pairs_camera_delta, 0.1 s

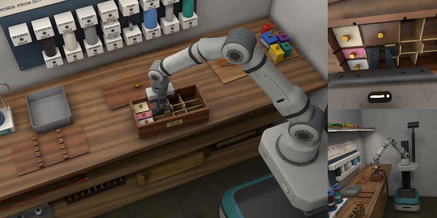R -12 -7 1768, 4 62 78, 95 -25 16, 14. Base. Camera 1463, -3 -62 -78

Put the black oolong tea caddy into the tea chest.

position x=+0 y=+5 z=+6 grip=-7 | base forward=+0 left=+0 turn_left=+0.0
